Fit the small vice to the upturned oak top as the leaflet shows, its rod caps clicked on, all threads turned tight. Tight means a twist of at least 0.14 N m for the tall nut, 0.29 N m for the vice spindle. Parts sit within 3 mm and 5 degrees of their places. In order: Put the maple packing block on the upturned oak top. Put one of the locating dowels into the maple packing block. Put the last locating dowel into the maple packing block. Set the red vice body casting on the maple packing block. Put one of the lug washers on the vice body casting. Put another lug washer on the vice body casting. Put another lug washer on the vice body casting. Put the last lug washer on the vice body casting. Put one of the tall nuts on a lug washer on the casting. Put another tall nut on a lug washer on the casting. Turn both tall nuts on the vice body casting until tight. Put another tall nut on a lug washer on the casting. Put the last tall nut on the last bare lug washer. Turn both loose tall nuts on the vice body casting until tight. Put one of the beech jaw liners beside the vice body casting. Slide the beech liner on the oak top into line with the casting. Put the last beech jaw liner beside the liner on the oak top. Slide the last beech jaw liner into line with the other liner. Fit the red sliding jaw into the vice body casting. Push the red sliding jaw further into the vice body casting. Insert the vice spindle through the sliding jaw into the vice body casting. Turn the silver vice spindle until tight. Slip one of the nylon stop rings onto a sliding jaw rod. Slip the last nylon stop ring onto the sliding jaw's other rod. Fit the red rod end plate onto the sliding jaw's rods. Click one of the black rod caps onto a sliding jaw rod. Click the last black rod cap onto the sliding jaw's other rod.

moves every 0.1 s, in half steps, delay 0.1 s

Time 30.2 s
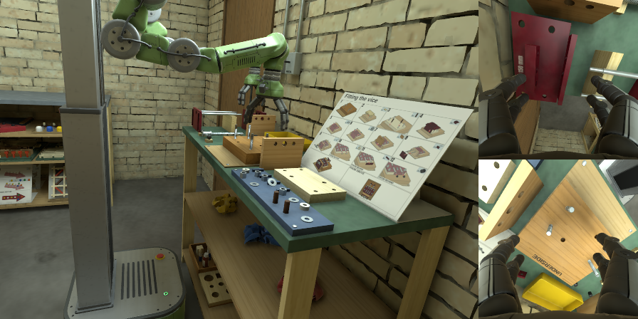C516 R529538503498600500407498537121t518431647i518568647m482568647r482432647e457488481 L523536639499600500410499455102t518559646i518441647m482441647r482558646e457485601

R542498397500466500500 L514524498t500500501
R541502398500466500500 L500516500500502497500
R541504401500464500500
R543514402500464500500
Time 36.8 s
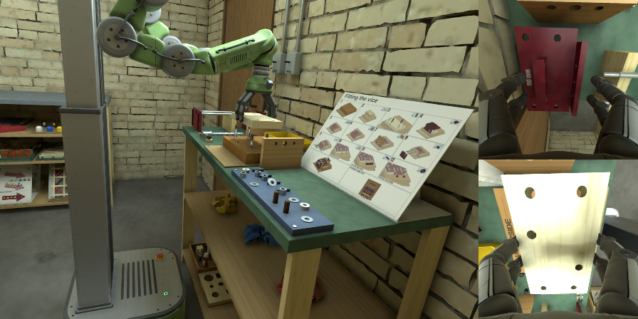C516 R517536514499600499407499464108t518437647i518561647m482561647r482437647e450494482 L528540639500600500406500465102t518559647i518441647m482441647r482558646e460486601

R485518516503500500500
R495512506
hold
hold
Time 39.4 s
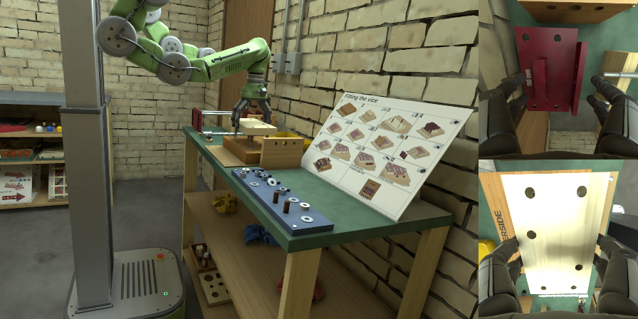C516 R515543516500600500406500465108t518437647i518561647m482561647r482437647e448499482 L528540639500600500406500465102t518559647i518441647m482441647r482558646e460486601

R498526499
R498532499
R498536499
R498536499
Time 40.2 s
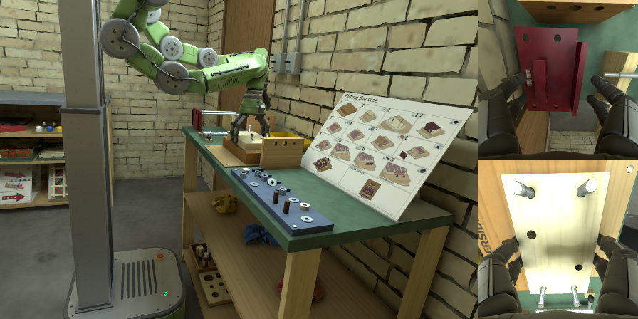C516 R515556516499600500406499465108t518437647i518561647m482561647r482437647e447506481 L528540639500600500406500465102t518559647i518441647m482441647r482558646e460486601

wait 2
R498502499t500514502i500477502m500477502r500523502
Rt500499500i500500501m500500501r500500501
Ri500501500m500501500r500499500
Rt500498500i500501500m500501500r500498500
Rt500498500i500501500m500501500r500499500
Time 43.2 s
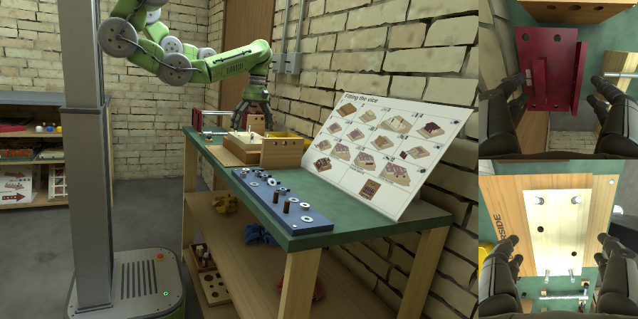C516 R517543514498600500406498465121t518432647i518568647m482568647r482432647e449499482 L528540639500600500406500465102t518559647i518441647m482441647r482558646e460486601

R529486454501500508500t500508500i500489500m500489500r500511500
R532484447501500508500t500506500i500489500m500489500r500511500
R530486440502500507500t500505500i500489500m500489500r500511500
R525486436505500504500t500505500i500489500m500489500r500511500
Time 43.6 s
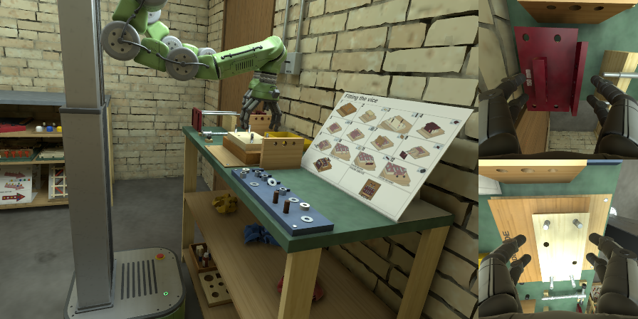C516 R523541504492600501407493465097t518442647i518555647m482555647r482446647e455495481 L528540639500600500406500465102t518559647i518441647m482441647r482558646e460486601

R517488433506500502500t500507500i500489500m500489500r500511500
R511488431504500501500t500508500i500489500m500489500r500511500
R509492432504500501500t500509500i500489500m500489500r500511500
R506494432504500498500t500509500i500489500m500488500r500512500
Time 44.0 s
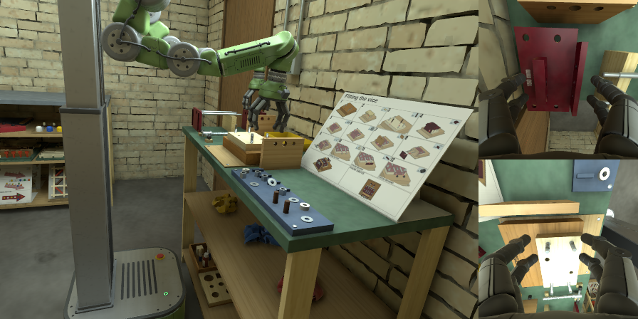C516 R527538490490599506407493464076t518451647i518542647m482542647r482458647e458492478 L528540639500600500406500465102t518559647i518441647m482441647r482558646e460486601

R503496432504500498500t500509500i500488500m500488500r500512500
R500498430504502498500t500508500i500488500m500488500r500512500
R498502429506502499500t500510499i500487499m500487499r500513499
R497506430t500512499i500494499m500494499r500506499
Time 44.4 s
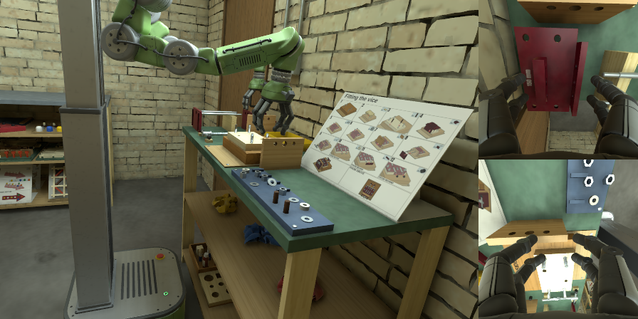C516 R528538476491599510406495465052t518461647i518529647m482528647r482472647e458491474 L528540639500600500406500465102t518559647i518441647m482441647r482558646e460486601

R497508430503500500500t500513500i500494500m500494500r500506500
R496508432504500498500t500512500i500496500
R496508432504500498500t500502499i500495499m500495499r500505499
R494508431503500500500t500510496i500482494m500482494r500518494
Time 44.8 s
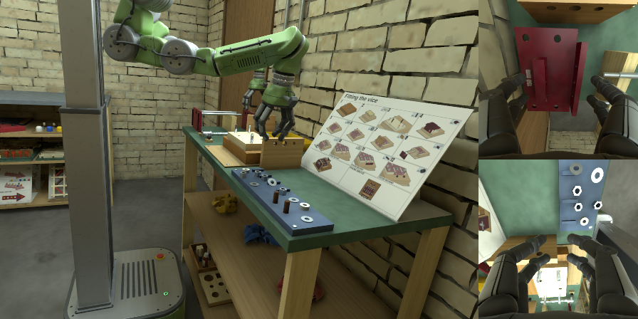C516 R528540461492599514406497465030t518476647i518521647m482521647r482479647e458490469 L528540638500600500406500465102t518559647i518441647m482441647r482558646e460486601

R496508432503500500500t500502500i500499500m500499500r500501500
R494510431504500501500t500509498i500491497m500491497r500509497
R494510431503500500500t500497502i500508503m500508503r500492503
R496508432503500500500t500500501r500494502
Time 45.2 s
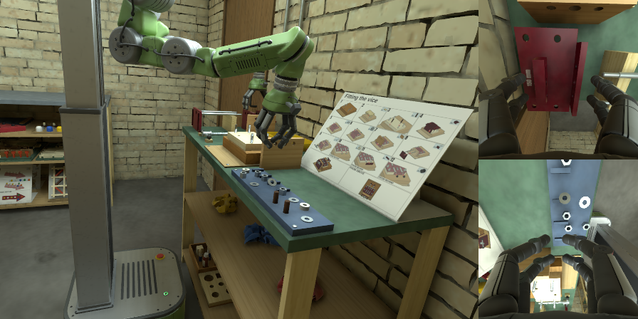C516 R527542447491598517406498465015t518482645i518513644m482513644r482487644e460490464 L528540638500600500406500465102t518559647i518441647m482441647r482558646e460486601

R496510432503500500500
R496510432503500500500
R495510434503500500500
R495510434503500500500m500501500
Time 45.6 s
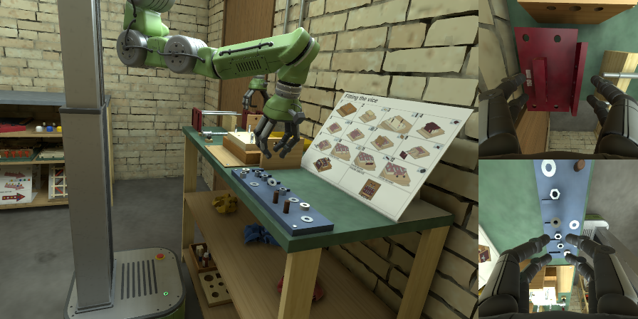C516 R526545430491598520406499465023t518480646i518519647m482519647r482480647e465489456 L528540638500600500406500465102t518559647i518441647m482441647r482558646e460486601

R496512435503500500500
R497514438503500500500
R495514444503500500500
R495514449
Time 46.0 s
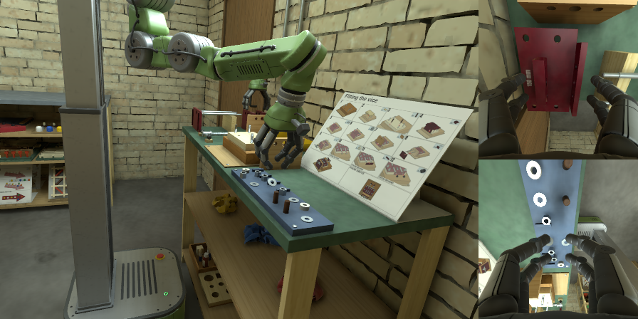C516 R526547419491597523406500465023t518480646i518520647m482520647r482480647e468488450 L528540638500600500406500465102t518559647i518441647m482441647r482558646e460486601

R497516458500500500500
R497518468500500500500
R498520476
R498518483
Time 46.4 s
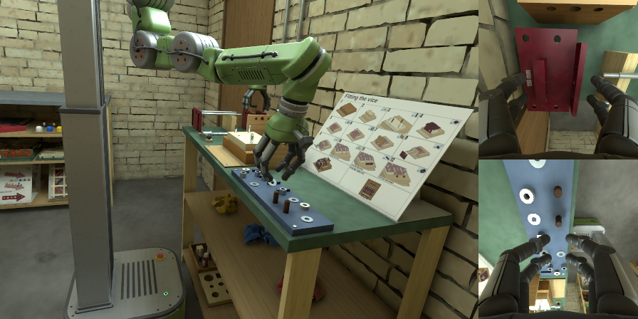C516 R525551410490597524406500465023t518480646i518520647m482520647r482480647e471488444 L528540638500600500406500465102t518559647i518441647m482441647r482558646e460486601

R496516492
R497512498
R497506500
hold
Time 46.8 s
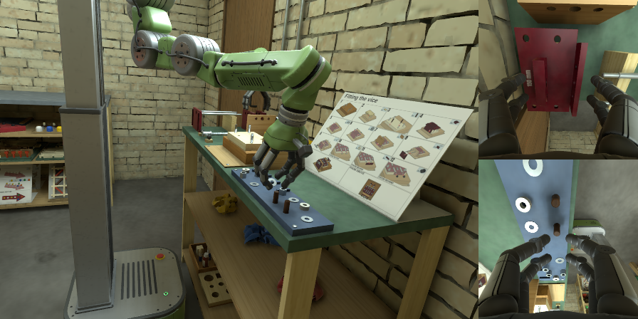C516 R525555408491597524406500465023t518480646i518520647m482520647r482480647e472490443 L528540638500600500406500465102t518559647i518441647m482441647r482558646e460486601

hold
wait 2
R498498503
R496498505
hold
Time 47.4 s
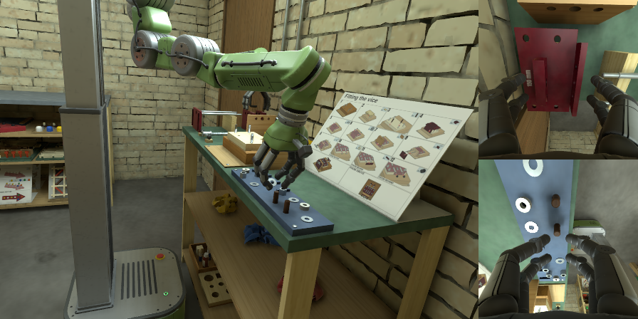C516 R525555409491597524406500465023t518480646i518520647m482520647r482480647e471490443 L528540638500600500406500465102t518559647i518441647m482441647r482558646e460486601

hold
R497496500
hold
R497504500503500500500
R499516502
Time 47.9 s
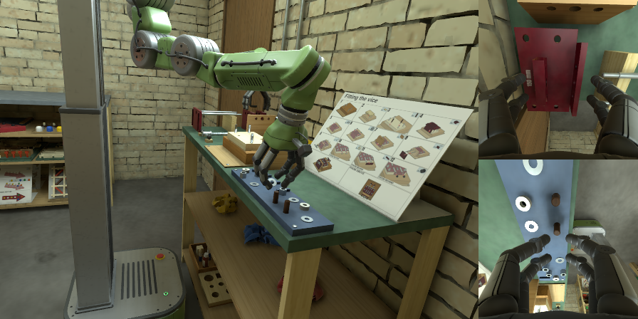C516 R525555409491597524406500465023t518480646i518520647m482520647r482480647e471490443 L528540638500600500406500465102t518559647i518441647m482441647r482558646e460486601

R499522502
R499522502500502500500
R499514502
hold
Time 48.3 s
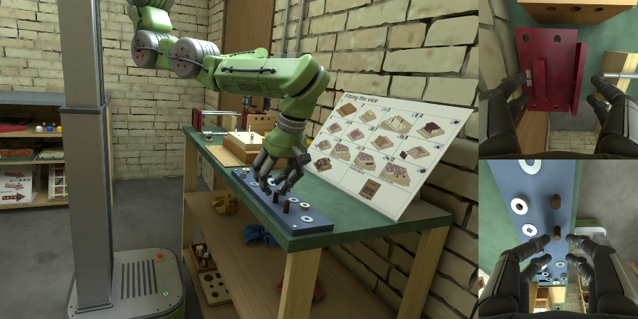C516 R525560409491596525406500465023t518480646i518520647m482520647r482480647e472492442 L528540638500600500406500465102t518559647i518441647m482441647r482558646e460486601

hold
R497498500
hold
Rt500504500i500495500m500495500r500505500
hold
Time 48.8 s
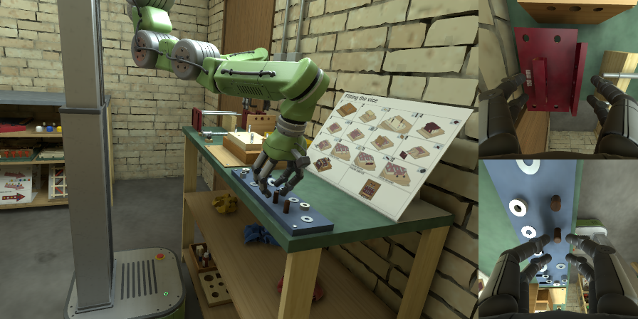C516 R525560409491596525406500466022t518481646i518519647m482519647r482481647e472492442 L528540638500600500406500465102t518559647i518441647m482441647r482558646e460486601

Rt500504500i500495500m500495500r500505500
Rt500504500i500495500m500495500r500505500
Rt500504500i500495500m500495500r500505500
Rt500504500i500495500m500495500r500505500
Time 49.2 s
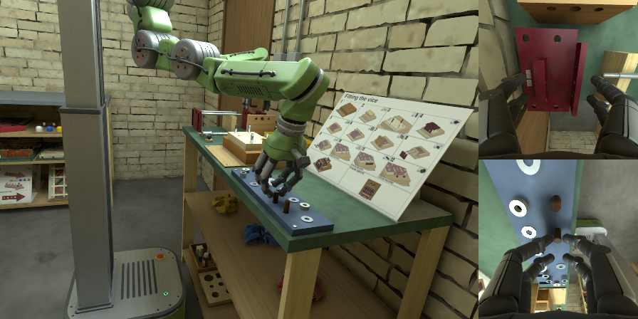C516 R525560409491596525406500466011t518486646i518513647m482513647r482487647e472492442 L528540638500600500406500465102t518559647i518441647m482441647r482558646e460486601

Rt500502500i500497500m500495500r500506500
Rt500499500i500500499m500495500r500505500
Ri500500499m500495500r500506500
Rt500502499i500497499m500498499r500502499
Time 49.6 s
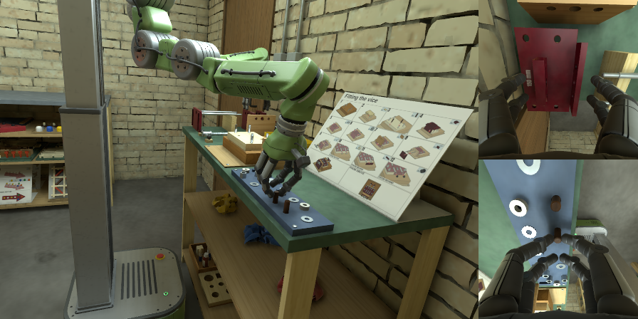C516 R525560409491596525406500466011t518486647i518513647m482508647r482492647e472492442 L528540638500600500406500465102t518559647i518441647m482441647r482558646e460486601

Rt500506498i500491497m500495497r500506497
Rt500510496i500486495m500490494r500510494
Rt500510496i500485494m500488494r500512494
Rt500510496
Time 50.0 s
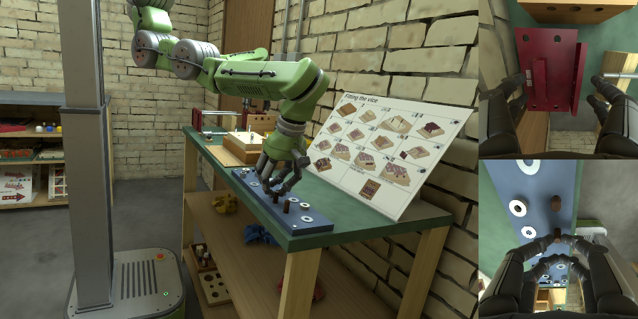C516 R525560409491596525406500466007t518487646i518511646m482506645r482495646e472492442 L528540638500600500406500465102t518559647i518441647m482441647r482558646e460486601

hold
hold
R499482502
R498464503e499494504 Le502496501
R500450517498504499500
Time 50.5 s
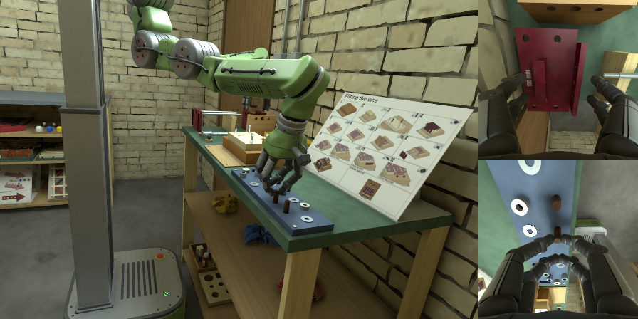C516 R526558409491596525406500466007t518488646i518511646m482506645r482495646e472492442 L528540638500600500406500465102t518559647i518441647m482441647r482558646e460486601

R501446536499508502500
R502444564499516502500
R504446588499522502500
R505452604499524502500
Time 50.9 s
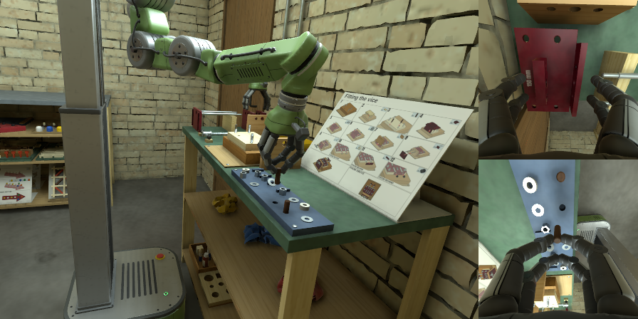C516 R527546421494597524403500476007t518488646i518511646m482506645r482495646e467490450 L528540638500600500406500465102t518559647i518441647m482441647r482558646e460485601

R509458609499526502500
R508464610498528503500
R509466612499528504500
R510468610500528503500
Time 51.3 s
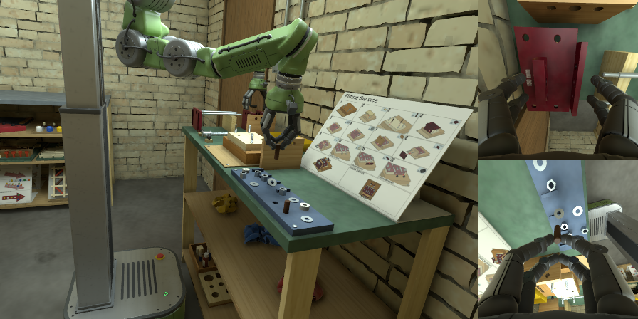C516 R529538441497597522400499493007t518488646i518511646m482506645r482495646e463491459 L528540638500600500406500465102t518559647i518441647m482441647r482558646e460485601

R512470611500528503500
R511474613499530504500
R511476613499530504500
R508480613500530507500
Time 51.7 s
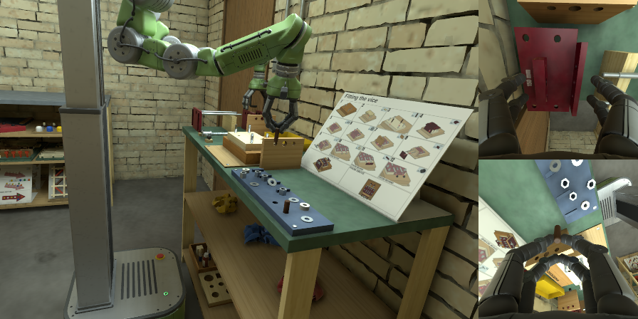C516 R532532464499598521401496514007t518488646i518511646m482506645r482495646e460493467 L528540638500600500406500465102t518559647i518441647m482441647r482558646e460485601

R505482614498528509500e509496532
R501490613497528508500e508494533
R495500614494528508500e505500534
R484508612494528508500e504508535
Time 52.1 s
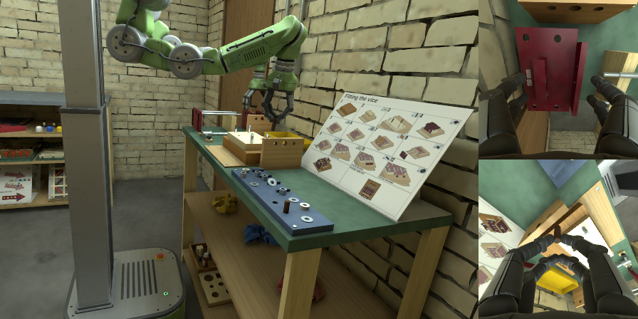C516 R533530488498598518406492534007t518488646i518511646m482506645r482495646e461493474 L528540639500600500406500465102t518559647i518441647m482441647r482558646e460485601

R473510610494530505500e492512534 Le503498502
R454512598495536496500
R435512584500542487500
R419516565504546481500e415550494 Le502496501
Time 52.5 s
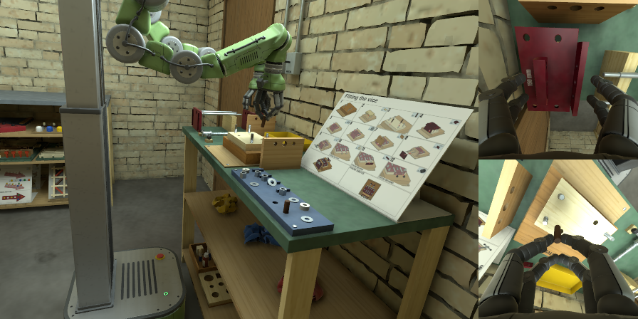C516 R525532512504599513420495560007t518488646i518511646m482506645r482495646e455500481 L528540639500600500406500465102t518559647i518441647m482441647r482558646e460485601

R415520551507546480500
R425524537510538483500
R444530525511530488500
R468530516509518494500
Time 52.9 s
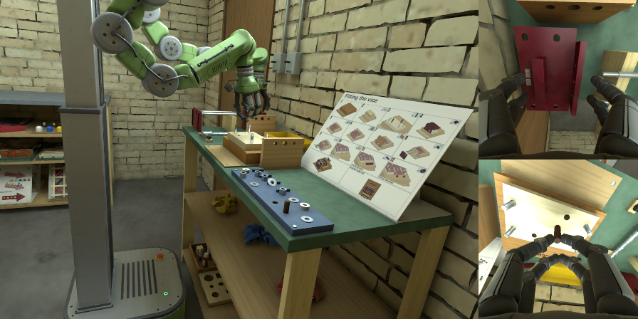C516 R510537521521597515439501579007t518488646i518511646m482506645r482495646e437510477 L527540639500600500406500465102t518559647i518441647m482441647r482558646e460485601

R486526509504508498500
R493516502
R496504499502502501500
hold
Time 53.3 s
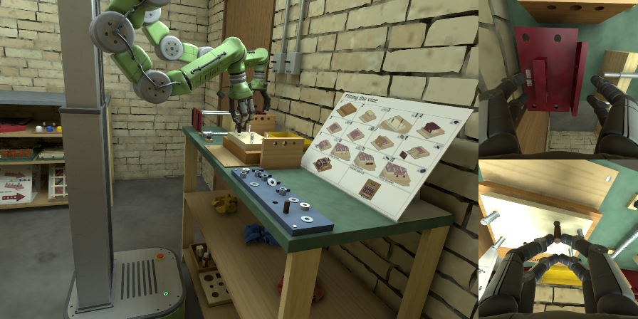C516 R508541523522596516443500582007t518488646i518511646m482506645r482495646e435513475 L528540639500600500406500465102t518559647i518441647m482441647r482558646e460485601

hold
hold
hold
hold
hold
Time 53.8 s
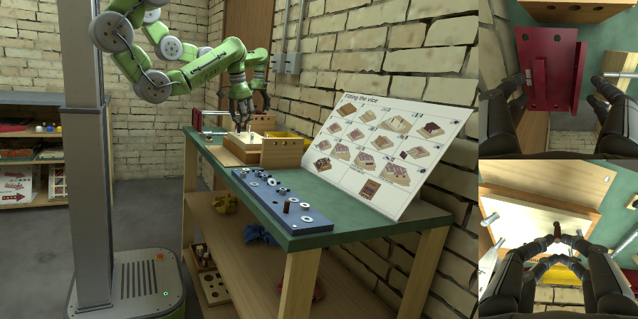C516 R508541523522596516443499582007t518488646i518511646m482506645r482495646e435513475 L528540639500600500406500465102t518559647i518441647m482441647r482558646e460485601

R500500497
R499502494
hold
hold
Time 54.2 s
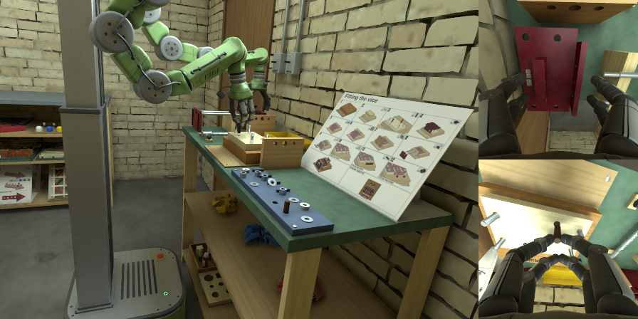C516 R509541522522596516443499582007t518488646i518511646m482506645r482495646e435513475 L528540639500600500406500465102t518559647i518441647m482441647r482558646e460485601

hold
R498506499498498499500
R498510496496498499500
R497508498
R497502498
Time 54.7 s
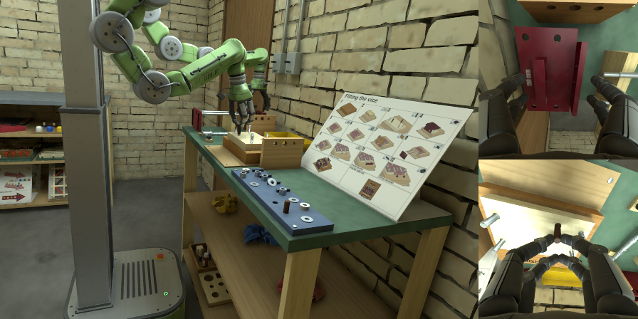C516 R508543522522596515442501581007t518488646i518511646m482506645r482495646e435513475 L528540639500600500406500465102t518559647i518441647m482441647r482558646e460485601

hold
hold
hold
R498498499499500502500
hold
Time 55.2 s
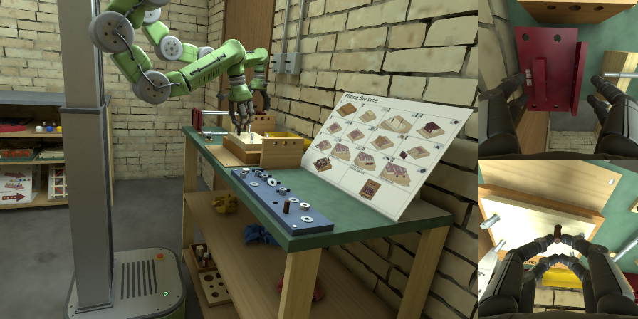C516 R508543522521597514442501581007t518488646i518511646m482506645r482495646e435513475 L528540639500600500406500465102t518559647i518441647m482441647r482558646e460485601

R499504502
R498512499
R498516499
R498518499
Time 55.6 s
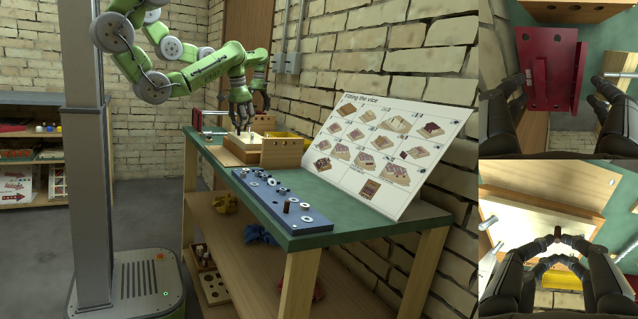C516 R508545522521597514442501581007t518488646i518511646m482506645r482495646e435513475 L528540639500600500406500465102t518559647i518441647m482441647r482558646e460485601

R498520499
R498518499
hold
hold
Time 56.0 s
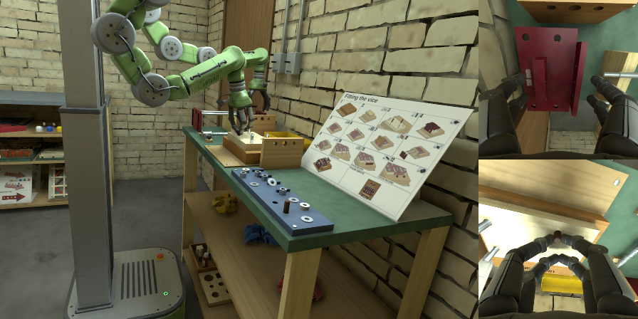C516 R508549522521597514442501581007t518488646i518511646m482506645r482495646e434515475 L528540639500600500406500465102t518559647i518441647m482441647r482558646e460485601

R498500496
hold
Rt500507497i500489495m500492496r500508496
R498498499500502500500t500502499i500496499m500497499r500503499
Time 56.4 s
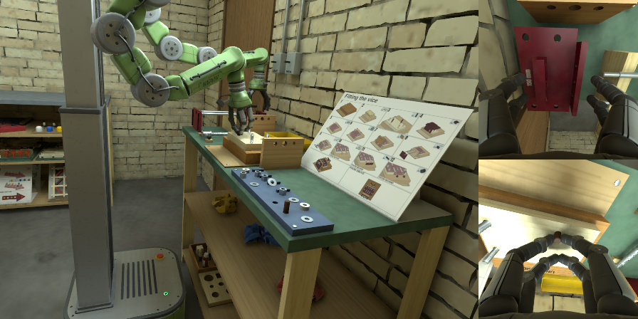C516 R508549522521597514442501581007t518488646i518511646m482506645r482495646e434515474 L528540639500600500406500465102t518559647i518441647m482441647r482558646e460485601

Rt500499500i500501500m500501500r500499500
Rt500499500i500501500m500501500r500499500
Rt500498500i500502500m500502500r500498500
R498500499t500498500i500502500m500502500r500498500
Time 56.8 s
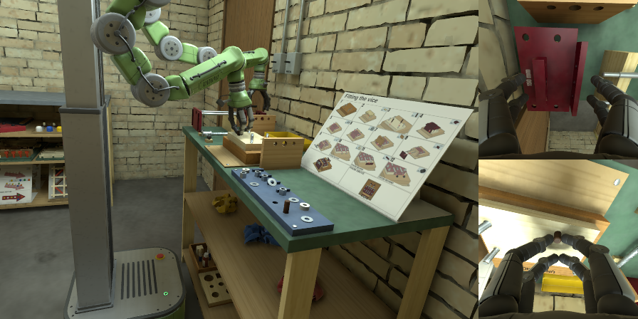C516 R508549522521597514443501582011t518486647i518512647m482508646r482493646e434515475 L528540639500600500406500465102t518559647i518441647m482441647r482558646e460485601

R498498499t500494500i500506500m500507500r500493500
R498486499t500494500i500507500m500510501r500489501
R501472496t500496500m500510501r500489501
R508462489496500505500t500499500
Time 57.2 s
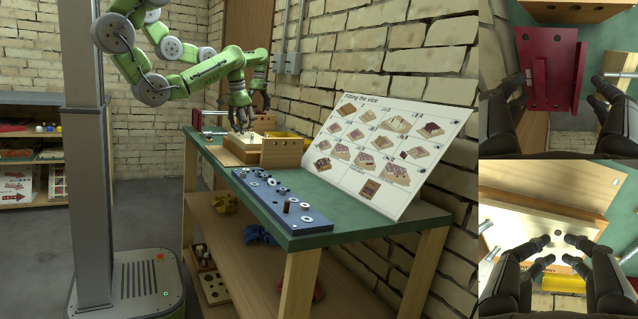C516 R508547522521597514443501582022t518480647i518518647m482515646r482486646e434515475 L528540639500600500406500465102t518559647i518441647m482441647r482558646e460485601

R520462477494504511500
R541472458490508520500
R559482437486512529500
R567490420488512533500e587430520 Le502500501
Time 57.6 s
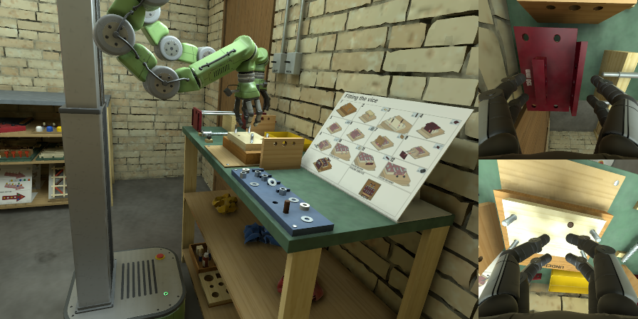C516 R516540513508599506447499585024t518480647i518520647m482520647r482480647e446506480 L528540639500600500406500465102t518559647i518441647m482441647r482558646e460485601

R562496409491512533500
R548496399496512525500
R530494393504512515500
R518490389508510503500
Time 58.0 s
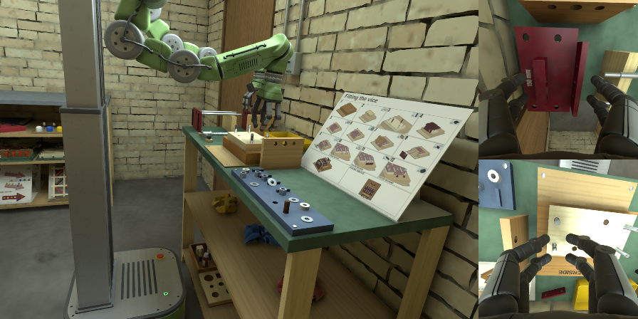C516 R526540496490599504454492589024t518480647i518520647m482520647r482480647e457496480 L528541639500600500406500465102t518559647i518441647m482441647r482558646e460485601

R514490391506508495500
R515498389506510489500e500500470 Le504500501
R517504390505510486500
R514508391504512485500
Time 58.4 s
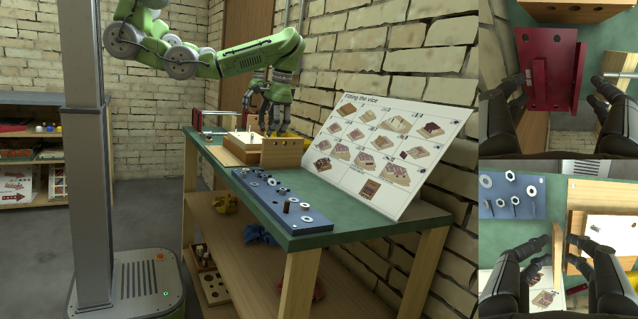C516 R530538473494599511461488591024t518480647i518520647m482520647r482480647e459494473 L528540638500600500406500465102t518559647i518441647m482441647r482558646e460485601

R511508391500514483500
R507508390499514482500
R502508390497514480500
R501508388496514482500
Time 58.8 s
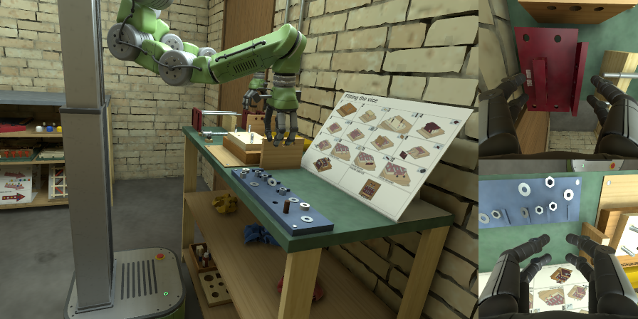C516 R532540449507599512468491594024t518480647i518520647m482520647r482480647e457498467 L528540638500600500406500465102t518559647i518441647m482441647r482558646e460485601

R501510391496514485500
R503512392496514489500
R504514391496514489500
R506516392494514491500
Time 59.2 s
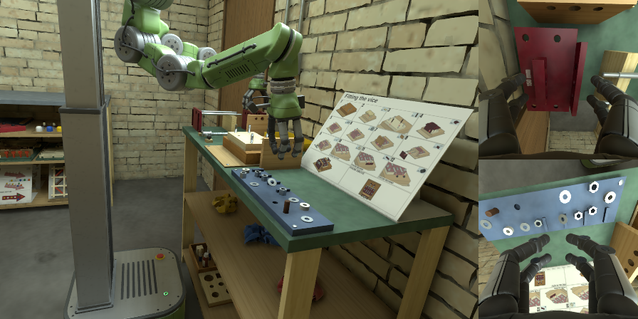C516 R533543426518598509477495597024t518480647i518520647m482520647r482480647e458501460 L528540638500600500406500465102t518559647i518441647m482441647r482558646e460485601

R504516394496514492500
R505518399495512494500
R504520408495512494500
R502526427496510495500
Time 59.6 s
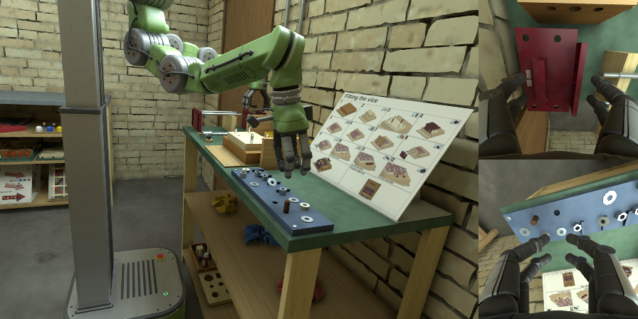C516 R535547404523597505486498599024t518480647i518520647m482520647r482480647e462502451 L528540638500600500406500465102t518559647i518441647m482441647r482558646e460485601

R501530448496508495500
R502528471
R501524488
R500514497
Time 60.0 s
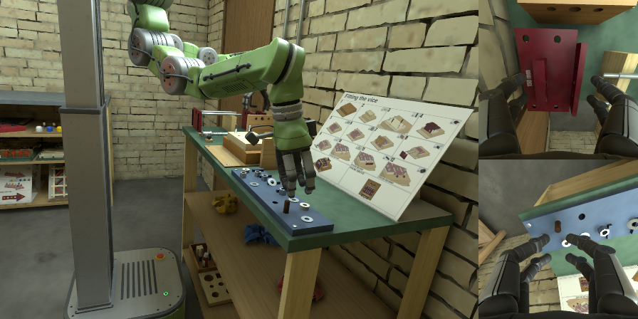C516 R535553393526597503490500600024t518480647i518520647m482520647r482480647e464502445 L528540638500600500406500465102t518559647i518441647m482441647r482558646e460485601

hold
hold
hold
hold
R498498503
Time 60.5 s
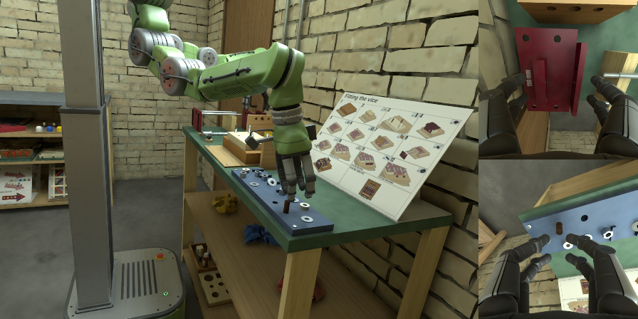C516 R535554393526597502490500600024t518480647i518520647m482520647r482480647e464503445 L528540638500600500406500465102t518559647i518441647m482441647r482558646e460485601

hold
R498496503
hold
R496498502
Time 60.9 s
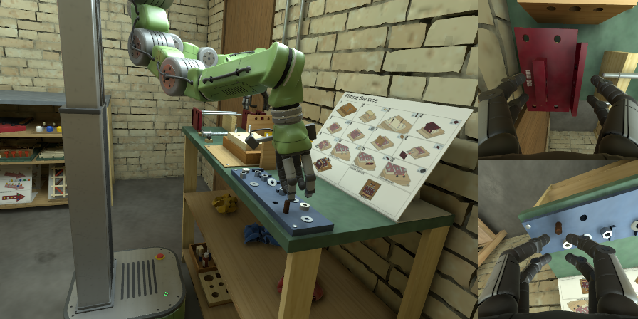C516 R535554393526597502490500600024t518480647i518520647m482520647r482480647e464503445 L528540638500600500406500465102t518559647i518441647m482441647r482558646e460485601

hold
R497500500
R499512502
R498524503
R498526503
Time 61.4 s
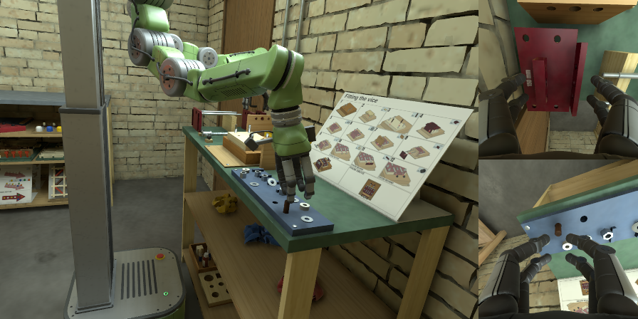C516 R535556394526597503490500600024t518480647i518520647m482520647r482480647e464503445 L528540638500600500406500465102t518559647i518441647m482441647r482558646e460485601

R498522503
R499512502
hold
hold
